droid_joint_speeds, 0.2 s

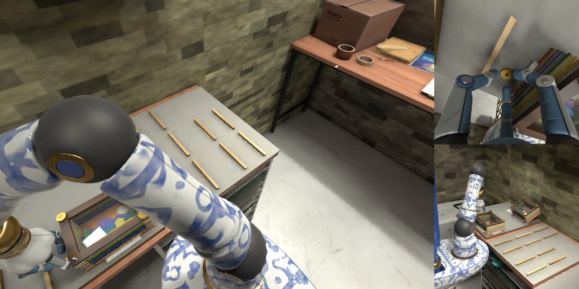R joints -33 28 21 104 -12 50 149, 351 346 53, 0 0 -100, 2 -100 0, 29, tips 0 -23 147, 19 11 147, -19 11 147. Torso joints 543. Base. Camera 0 103 663, 50 -40 -77, -63 -78 0

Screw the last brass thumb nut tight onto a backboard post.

[-0.06, 0.09, -0.05, 0.08, -0.07, -0.18, 0.07, 0.79, 0.000, 0.000, 0.000, 0.000, 0.000, 0.000, 0.000, 0.000, 0.000, 0.000, 0.000, 0.000, 0.00]
